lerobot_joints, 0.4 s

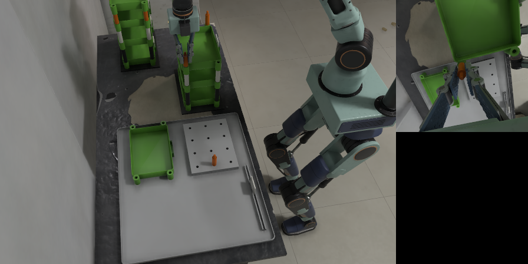R joints 29 31 17 83 -10 67 -100, 550 -164 290, -1 -1 -100, -100 0 1, 15. Torso joints 370. Base. Camera 653 800 1128, -9 -60 -80, -99 16 -1
{"j1.pos": 28.9, "j2.pos": 31.2, "j3.pos": 17.0, "j4.pos": 83.1, "j5.pos": -10.0, "j6.pos": 67.4, "j7.pos": -100.2, "grip.pos": 11, "t1.pos": 370.4, "forward.pos": 0.0, "left.pos": 0.0, "turn_left.pos": 0.0}

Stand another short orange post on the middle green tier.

{"j1.pos": 28.8, "j2.pos": 31.6, "j3.pos": 16.9, "j4.pos": 83.5, "j5.pos": -10.1, "j6.pos": 66.5, "j7.pos": -100.0, "grip.pos": 0, "t1.pos": 370.4, "forward.pos": 0.0, "left.pos": 0.0, "turn_left.pos": 0.0}
